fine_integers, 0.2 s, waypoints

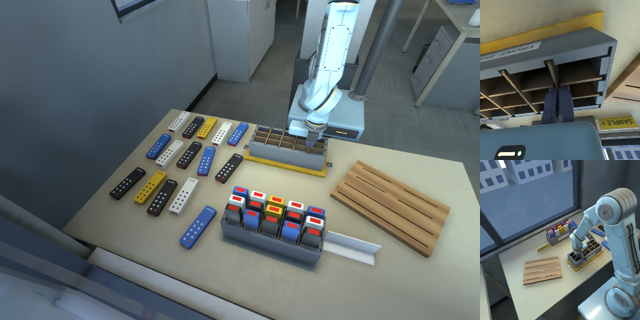R 423 7 75, 0 0 -100, 0 100 0, 2. Base. Camera 999 -17 624, -61 -26 -75, -33 94 -5
42285,701,7451,-29,-31385,42,174,0,0,0

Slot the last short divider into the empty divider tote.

42236,833,7251,-31,-31380,42,1674,-1,0,0
